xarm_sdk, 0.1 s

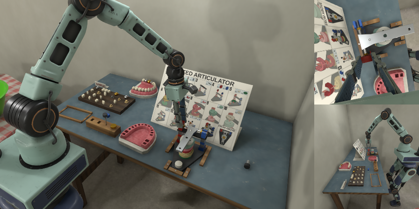R 477 -282 969, 0 -19 -98, -100 0 0, 30. Base. Camera -273 -560 1586, 73 39 -56, 47 -88 1
arm.set_servo_cartesian([477.1, -281.9, 969.0, 180.0, -10.9, -89.7])
arm.set_gripper_position(185)
base.move(0.0, 0.0, 0.0)

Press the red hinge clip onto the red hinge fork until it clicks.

arm.set_servo_cartesian([477.1, -281.9, 956.0, 179.8, -10.5, -89.7])
arm.set_gripper_position(127)
